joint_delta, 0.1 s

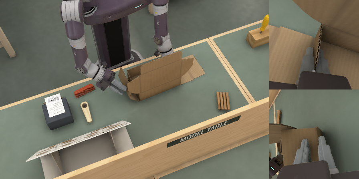R joints 25 33 55 83 -74 -53 70, 488 -201 92, 61 56 -56, -1 -70 -72, 18. L joints -19 25 80 57 -139 22 160, 508 92 26, 62 5 -79, 9 -100 0, 7. Torso joints 733. Base. Camera 1253 -465 1380, -49 21 -85, 46 89 -4

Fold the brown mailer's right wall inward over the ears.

R499500500500501501501522 L498514507485489508508493 B500500500
